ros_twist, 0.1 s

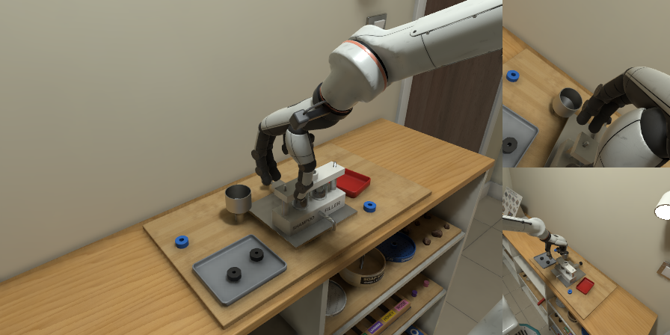R 539 96 159, 2 1 -100, 100 4 2, 58, tips 21 27 177, 34 106 178, 9 106 178, -14 58 93, -30 56 84. Base. Camera 63 507 577, 70 -49 -52, -59 -81 -4

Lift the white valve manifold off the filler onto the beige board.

twist: {linear: {x: 0.035, y: -0.194, z: 0.044}, angular: {x: 0.00, y: 0.00, z: -0.08}}
gripper: {position: 0.058}
thumb: {thumb_x: 0.000, thumb_y: 0.000, thumb_z: 0.000}
index: {index_x: 0.000, index_y: 0.000, index_z: 0.000}
middle: {middle_x: 0.000, middle_y: 0.000, middle_z: 0.000}
ring: {ring_x: 0.000, ring_y: 0.000, ring_z: 0.000}
little: {little_x: 0.000, little_y: 0.000, little_z: 0.000}
cmd_vel: {linear: {x: 0.000, y: 0.000}, angular: {z: 0.00}}
